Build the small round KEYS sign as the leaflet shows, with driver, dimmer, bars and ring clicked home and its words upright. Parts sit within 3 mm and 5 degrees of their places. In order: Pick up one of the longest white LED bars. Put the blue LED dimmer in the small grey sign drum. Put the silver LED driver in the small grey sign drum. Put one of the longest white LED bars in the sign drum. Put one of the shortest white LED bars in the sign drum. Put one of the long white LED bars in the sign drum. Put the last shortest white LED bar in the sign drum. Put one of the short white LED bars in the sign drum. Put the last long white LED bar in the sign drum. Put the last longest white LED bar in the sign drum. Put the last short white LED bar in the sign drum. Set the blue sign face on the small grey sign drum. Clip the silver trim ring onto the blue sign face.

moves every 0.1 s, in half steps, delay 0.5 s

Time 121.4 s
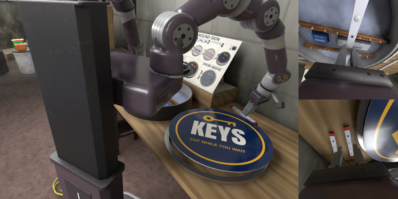C527 R619613444484595528414500449032e585506413 L500606496526595516449500586017e464488466

L522532510e521534515
L506534504e517534515
L498532501e509528511
L496526500
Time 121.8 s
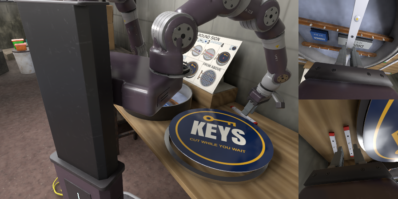C527 R619613444484595528414500449032e585506413 L504607498526595516449500586017e466489467

L498520501
L497520499
L497522499
L497522499500500500500
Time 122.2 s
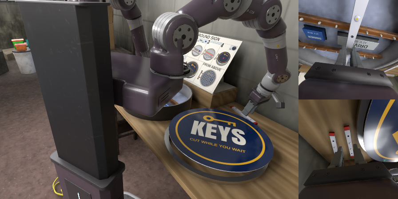C527 R619613444484595528414500449032e587504413 L508614500526595516449500586017e471496470

L497518499
L496518500
hold
hold
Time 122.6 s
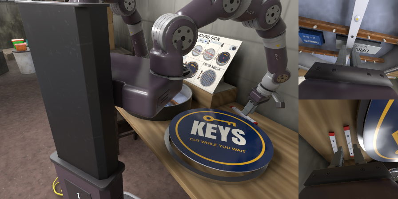C527 R619613444484595528414500449032e586504413 L508619500526595516449500586017e472501471

hold
R485516521497500499500 L497508499500500500500
R473536540 L497500499500500500510
R470548543 L497498499
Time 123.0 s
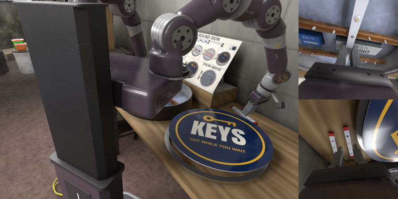C527 R619613443484595528414500449032e586505413 L508620500527595516449500586017e472502471

R474550531 L497492499
R484548518500502500500 L496462495
R490542507 L494434501
R494524502 L478420520
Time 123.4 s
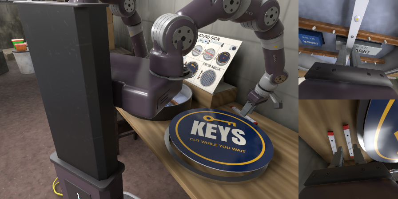C527 R617616446484595527414500449032e586506415 L508620500527595516449500586017e472502471

R496508502499500498468 L460422543500498500505
R498502501 L440440564500496500500
R496496500 L429462578500494500500
R495470498 L422480583498492501500
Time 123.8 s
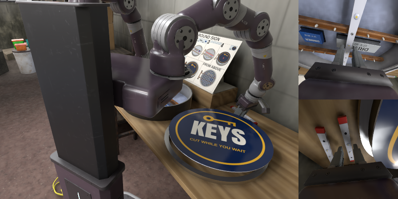C527 R613626453484595526414499450032e585514420 L508615500527595516450499586027e471499470

R492436497 L421486586
R473412492500502500500 L419496585501494502500
R449406487500506500500 L419506585501492502500
R431408481500508500500 L422518583
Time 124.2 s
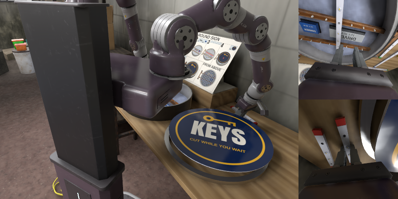C527 R613628453485595526414500450017e585517421 L499601510527595517448500585032e467484475

R422414481501508502500 L423532580502494499500
R414424487499508503500 L427544579503494501500
R408434493499510503500 L432550575501494502500
R405448501499520503500 L443546561501494502500
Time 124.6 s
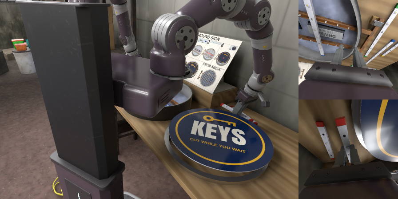C527 R610615452486595526413500451017e583506420 L484600528526595517444500583032e458482488

R404460508501530502500 L455536547
R401474518501536502500 L474518526
R399484523501538502500 L491504508502498499500
R397492524501538502500
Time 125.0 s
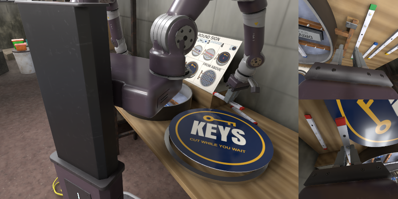C527 R593598449488596527410501457017e572485418 L469607545526595518441500581032e448490500

R399496523501538502500 L499498498
R405502521501540502500
R412506518501540502500
R430508510500538500500
